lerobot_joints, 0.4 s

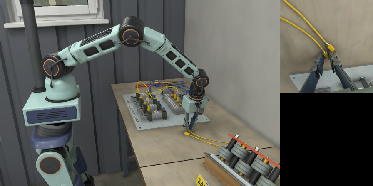R joints 29 63 24 75 -9 52 71, 600 -82 873, -4 26 -97, -99 -15 0, 19. Torso joints 439. Base. Camera 152 -1129 1454, 19 92 -33, 98 -21 -3
{"j1.pos": 28.8, "j2.pos": 62.5, "j3.pos": 23.7, "j4.pos": 74.6, "j5.pos": -9.2, "j6.pos": 52.2, "j7.pos": 71.2, "grip.pos": 14, "t1.pos": 439.2, "forward.pos": 0.0, "left.pos": 0.0, "turn_left.pos": 0.0}

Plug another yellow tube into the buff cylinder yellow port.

{"j1.pos": 34.4, "j2.pos": 68.8, "j3.pos": 28.5, "j4.pos": 66.6, "j5.pos": -4.4, "j6.pos": 60.9, "j7.pos": 63.6, "grip.pos": 14, "t1.pos": 439.1, "forward.pos": 0.0, "left.pos": 0.0, "turn_left.pos": 0.0}
